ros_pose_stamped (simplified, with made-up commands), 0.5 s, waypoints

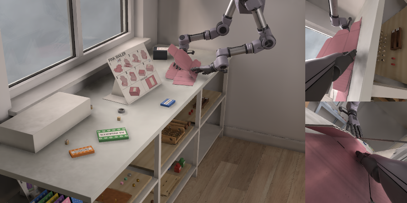R 434 -120 742, 13 26 -96, 3 96 26, 29, tips 56 104 74, 30 143 97, 5 153 102, -20 144 98, -45 123 84. L 298 167 776, 47 13 -87, -52 84 -15, 32, tips 56 -103 74, 30 -144 97, 5 -157 96, -21 -149 90, -44 -122 86. Base. Camera 413 2835 1793, 7 -91 -41, -100 -8 1
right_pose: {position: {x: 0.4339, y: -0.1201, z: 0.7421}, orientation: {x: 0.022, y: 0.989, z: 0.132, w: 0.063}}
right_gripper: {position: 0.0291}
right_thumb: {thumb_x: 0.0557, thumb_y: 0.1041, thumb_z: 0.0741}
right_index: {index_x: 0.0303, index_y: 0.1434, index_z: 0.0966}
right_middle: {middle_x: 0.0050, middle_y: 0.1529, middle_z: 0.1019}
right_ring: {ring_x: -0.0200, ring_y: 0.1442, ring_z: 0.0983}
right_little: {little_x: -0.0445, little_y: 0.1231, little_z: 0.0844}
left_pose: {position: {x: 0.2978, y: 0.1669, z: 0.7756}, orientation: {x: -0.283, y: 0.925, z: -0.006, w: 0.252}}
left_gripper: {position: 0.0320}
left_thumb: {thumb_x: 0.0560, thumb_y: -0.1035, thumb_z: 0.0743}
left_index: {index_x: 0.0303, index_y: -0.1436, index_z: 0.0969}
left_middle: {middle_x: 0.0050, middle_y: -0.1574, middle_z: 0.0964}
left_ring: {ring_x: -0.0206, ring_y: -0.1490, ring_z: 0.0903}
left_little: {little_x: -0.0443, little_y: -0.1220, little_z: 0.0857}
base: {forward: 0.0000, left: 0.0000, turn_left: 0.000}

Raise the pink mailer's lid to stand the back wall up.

right_pose: {position: {x: 0.4248, y: -0.1246, z: 0.7295}, orientation: {x: 0.008, y: 0.994, z: 0.094, w: 0.063}}
right_gripper: {position: 0.0147}
right_thumb: {thumb_x: 0.0556, thumb_y: 0.1044, thumb_z: 0.0742}
right_index: {index_x: 0.0283, index_y: 0.1275, index_z: 0.1112}
right_middle: {middle_x: 0.0050, middle_y: 0.1421, middle_z: 0.1128}
right_ring: {ring_x: -0.0200, ring_y: 0.1436, ring_z: 0.0996}
right_little: {little_x: -0.0443, little_y: 0.1242, little_z: 0.0836}
left_pose: {position: {x: 0.2998, y: 0.1671, z: 0.7696}, orientation: {x: -0.287, y: 0.927, z: 0.008, w: 0.243}}
left_gripper: {position: 0.0295}
left_index: {index_x: 0.0301, index_y: -0.1436, index_z: 0.0969}
left_middle: {middle_x: 0.0050, middle_y: -0.1527, middle_z: 0.1024}
left_ring: {ring_x: -0.0205, ring_y: -0.1451, ring_z: 0.0977}
base: {forward: 0.0002, left: -0.0001, turn_left: 0.000}
